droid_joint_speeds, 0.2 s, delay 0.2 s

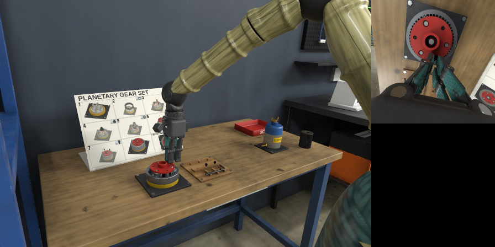R joints 147 1 17 98 -12 -51 119, 755 -76 80, 0 1 -100, 99 -13 0, 9. Torso joints 470. Base. Camera 66 376 473, 77 -56 -31, -58 -81 3

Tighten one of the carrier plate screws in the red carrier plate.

[-0.18, 0.37, 0.44, -0.11, -0.76, -0.17, -1.52, 0.79, -0.005, 0.000, 0.000, 0.00]
